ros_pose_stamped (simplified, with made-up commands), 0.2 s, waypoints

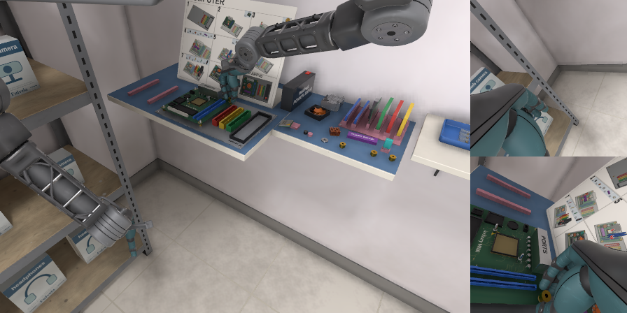R 461 -125 913, 0 -1 -100, 81 59 0, 16, tips 15 29 125, 24 60 125, 6 60 125, -10 40 66. L 76 111 632, -1 0 -100, -88 -48 1, 96, tips 15 12 123, 21 -106 124, 4 -106 125, -13 -107 122. Camera -372 -267 1364, 76 11 -64, 15 -99 0
right_pose: {position: {x: 0.4615, y: -0.1254, z: 0.9126}, orientation: {x: 0.452, y: 0.892, z: -0.002, w: 0.002}}
right_gripper: {position: 0.0165}
right_thumb: {thumb_x: 0.0151, thumb_y: 0.0289, thumb_z: 0.1245}
right_index: {index_x: 0.0239, index_y: 0.0603, index_z: 0.1252}
right_middle: {middle_x: 0.0061, middle_y: 0.0605, middle_z: 0.1252}
right_ring: {ring_x: -0.0100, ring_y: 0.0400, ring_z: 0.0656}
left_pose: {position: {x: 0.0756, y: 0.1109, z: 0.6319}, orientation: {x: 0.860, y: -0.510, z: -0.003, w: 0.001}}
left_gripper: {position: 0.0960}
left_thumb: {thumb_x: 0.0150, thumb_y: 0.0120, thumb_z: 0.1231}
left_index: {index_x: 0.0211, index_y: -0.1057, index_z: 0.1242}
left_middle: {middle_x: 0.0040, middle_y: -0.1062, middle_z: 0.1253}
left_ring: {ring_x: -0.0126, ring_y: -0.1069, ring_z: 0.1215}

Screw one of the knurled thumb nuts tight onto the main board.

right_pose: {position: {x: 0.4618, y: -0.1263, z: 0.9126}, orientation: {x: 0.539, y: 0.842, z: 0.000, w: -0.002}}
right_gripper: {position: 0.0089}
right_thumb: {thumb_x: 0.0151, thumb_y: 0.0369, thumb_z: 0.1225}
right_index: {index_x: 0.0229, index_y: 0.0583, index_z: 0.1242}
right_middle: {middle_x: 0.0061, middle_y: 0.0585, middle_z: 0.1242}
right_ring: {ring_x: -0.0100, ring_y: 0.0399, ring_z: 0.0657}
left_pose: {position: {x: 0.0748, y: 0.1114, z: 0.6319}, orientation: {x: 0.860, y: -0.510, z: -0.004, w: 0.001}}
